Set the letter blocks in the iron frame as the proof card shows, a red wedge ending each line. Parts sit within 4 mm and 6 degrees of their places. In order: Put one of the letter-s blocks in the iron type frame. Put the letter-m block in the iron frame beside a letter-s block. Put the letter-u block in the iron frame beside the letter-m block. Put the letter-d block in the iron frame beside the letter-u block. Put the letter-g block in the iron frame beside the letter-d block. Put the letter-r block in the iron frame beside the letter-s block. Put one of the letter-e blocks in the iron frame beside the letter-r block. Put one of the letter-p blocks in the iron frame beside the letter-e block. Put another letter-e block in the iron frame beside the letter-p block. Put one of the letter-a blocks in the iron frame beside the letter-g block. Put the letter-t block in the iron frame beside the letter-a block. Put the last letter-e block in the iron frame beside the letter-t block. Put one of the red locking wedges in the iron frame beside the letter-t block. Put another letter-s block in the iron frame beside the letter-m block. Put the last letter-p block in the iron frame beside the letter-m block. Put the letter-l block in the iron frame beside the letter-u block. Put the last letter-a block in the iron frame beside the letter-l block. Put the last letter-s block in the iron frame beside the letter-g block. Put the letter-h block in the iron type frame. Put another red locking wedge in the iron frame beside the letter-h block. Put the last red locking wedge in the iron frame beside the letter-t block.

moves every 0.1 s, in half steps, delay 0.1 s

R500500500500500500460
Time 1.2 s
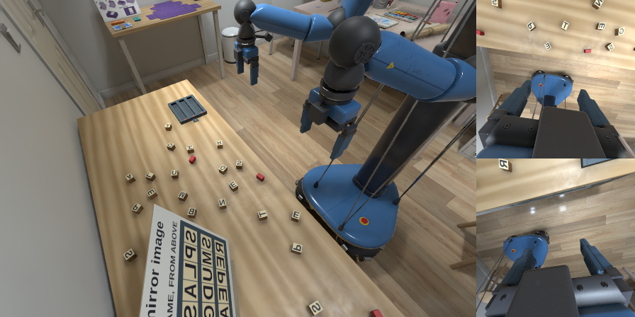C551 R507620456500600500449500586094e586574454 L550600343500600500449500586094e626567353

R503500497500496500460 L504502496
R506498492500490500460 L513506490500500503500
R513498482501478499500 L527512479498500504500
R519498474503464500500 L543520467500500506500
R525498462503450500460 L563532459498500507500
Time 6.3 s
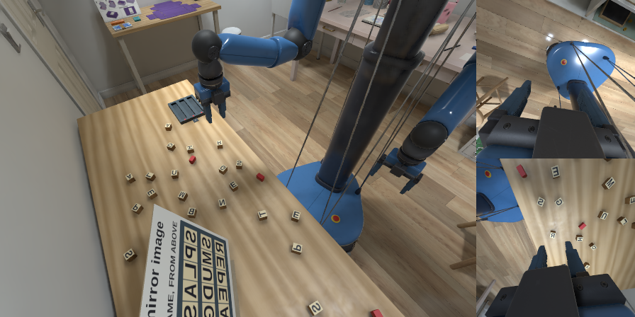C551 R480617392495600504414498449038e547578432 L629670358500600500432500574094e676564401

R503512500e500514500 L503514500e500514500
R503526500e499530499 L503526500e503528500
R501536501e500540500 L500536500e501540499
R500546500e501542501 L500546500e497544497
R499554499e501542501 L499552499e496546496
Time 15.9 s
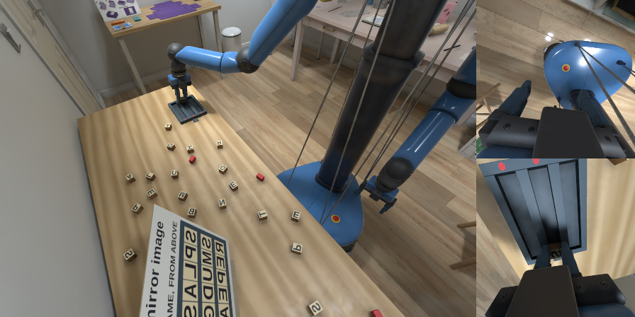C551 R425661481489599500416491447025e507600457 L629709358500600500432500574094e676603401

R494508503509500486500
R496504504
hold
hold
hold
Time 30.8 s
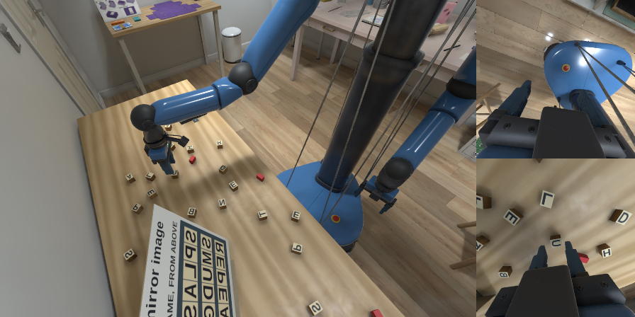C551 R436655369501600500491500600038e504593408 L629709358500600500432500574094e676603401

R499530501
R497532500500500503500
R497530500
R500524500
hold
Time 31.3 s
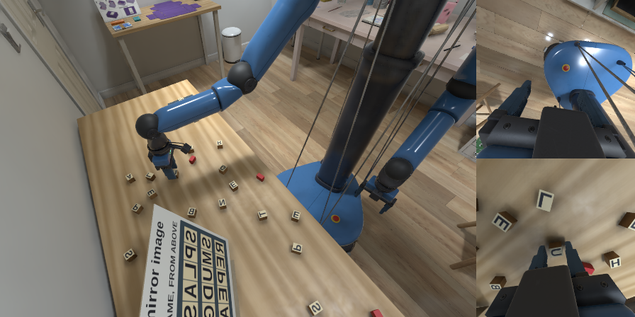C551 R435663369500600500491500600038e504592408 L629709358500600500432500574094e676603401

R500502500
R501500501500500500477
hold
hold
hold
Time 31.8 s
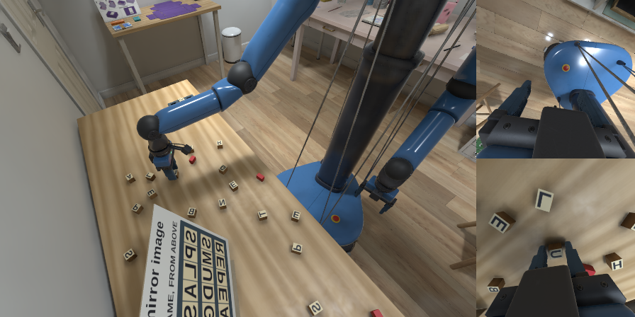C551 R435664369500600500491500600025e504592408 L629709358500600500432500574094e676603401

hold
hold
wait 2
R500486500
R500470500
R500452511500494500500
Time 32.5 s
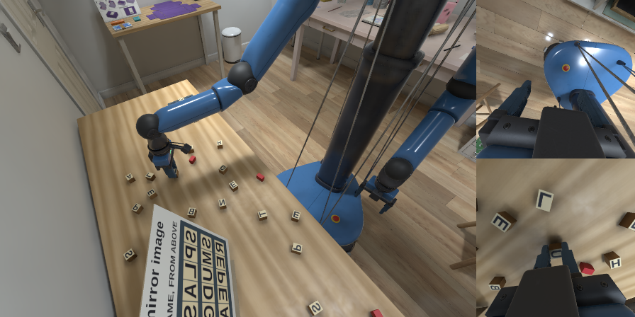C551 R435660369499600500491500600025e504593408 L629709358500600500432500574094e676603401

R499442528499484501500
R499456554499470501500
R497476578499456501500
R495492602498442504500
R496500617500432506500
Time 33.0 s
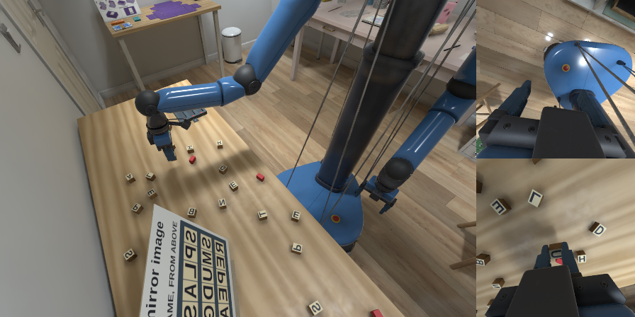C551 R434651386497600498457501590025e509600419 L629709358500600500432500574094e676603401

R497502624501430507500
R496500626501428507500
R496500626503428509500
R494500624503428509500
R494500624503428509500
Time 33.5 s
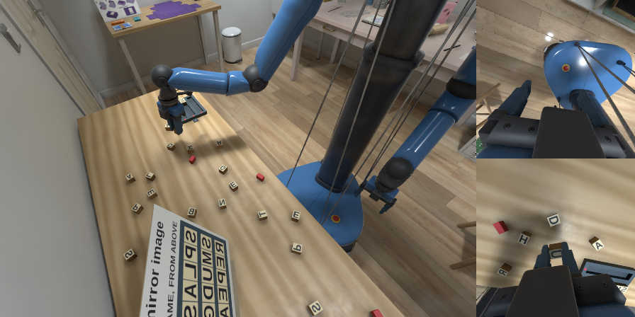C551 R433651421492600494410495543025e516607434 L629709358500600500432500574094e676603401

R496500626504428510500
R496500626505428511500
R496500623505430511500
R494500619505432511500
R495500610507436510500
